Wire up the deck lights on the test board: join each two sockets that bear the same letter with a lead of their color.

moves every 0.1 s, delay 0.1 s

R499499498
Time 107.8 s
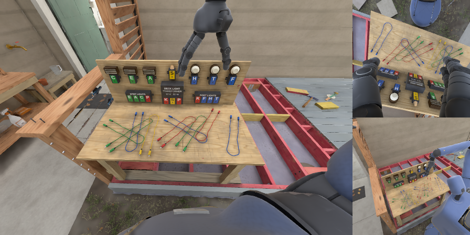C545 R523546366501600500402501479152t500408677i515590678m485590678e622450317

R499497498
R499494498e502497501
R499489498e502492501
R499484498e502487501
R499480499e502484501
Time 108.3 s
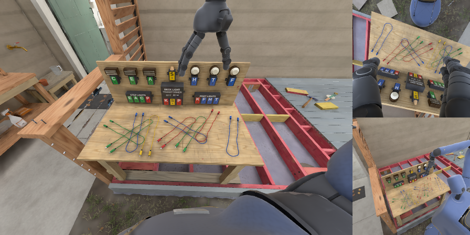C545 R523546366501600500402501479152t500408677i515590678m485590678e622451316

R499475499e502480500
R499472498e501478498
R498475498e501480499
R498478499e502482501
R499479499e502482502
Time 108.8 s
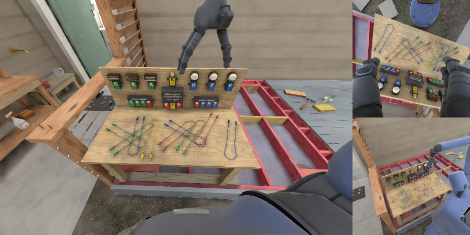C545 R522544366500600500402500479152t500408677i515590678m485590678e621450316

R499478499e503481501
R499477498e502480501
R499477498e502480501
R499476498e502480501
R499478498e503481501
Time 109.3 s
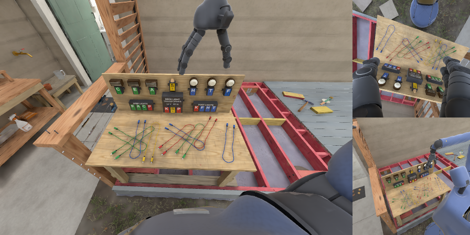C545 R523544366501600500402501479152t500408677i515590678m485590678e621451316

R499478498e502481501
R499477499e502481501
R498478499e502481501
R498479498e502482501
R499478498e502482501
